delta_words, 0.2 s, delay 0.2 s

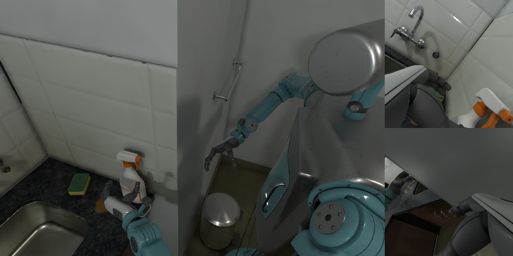R 136 668 594, -14 24 -96, -87 44 24, 96, tips 15 -12 123, 21 106 124, 4 106 125. L -207 634 466, -2 22 98, 100 -1 2, 76, tips 15 -1 124, 21 -92 125, 4 -92 125. Camera 1692, 2 63 78, 100 -4 0

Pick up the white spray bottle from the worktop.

R left 14 down 84 near 58 tipnear 2 ccw 1 tipleft 17i500500500 L down 21 away 38 tipaway 0 open 1t500500500i500500500m500500500
